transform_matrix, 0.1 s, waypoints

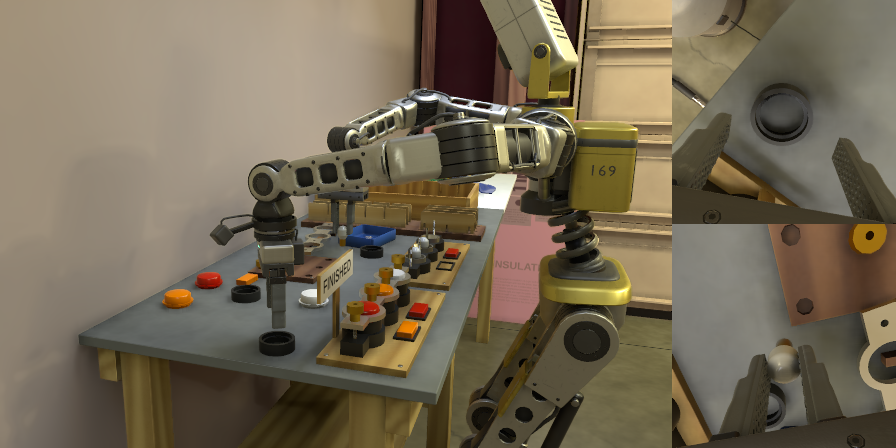R 480 -3 86, 0 1 -100, 100 -2 0, 23. L 437 494 66, 0 0 -100, 49 -87 0, 80. Base. Camera 65 1339 417, 30 -93 -22, -95 -31 0
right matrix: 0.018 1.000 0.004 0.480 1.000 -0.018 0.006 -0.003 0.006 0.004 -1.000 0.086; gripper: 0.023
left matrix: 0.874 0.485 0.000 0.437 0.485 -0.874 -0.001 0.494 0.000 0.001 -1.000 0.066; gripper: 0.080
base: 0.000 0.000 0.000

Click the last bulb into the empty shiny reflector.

right matrix: 0.019 1.000 -0.002 0.404 1.000 -0.019 0.004 -0.066 0.004 -0.002 -1.000 0.098; gripper: 0.014
left matrix: 0.869 0.495 0.004 0.437 0.495 -0.869 0.007 0.494 0.007 -0.004 -1.000 0.067
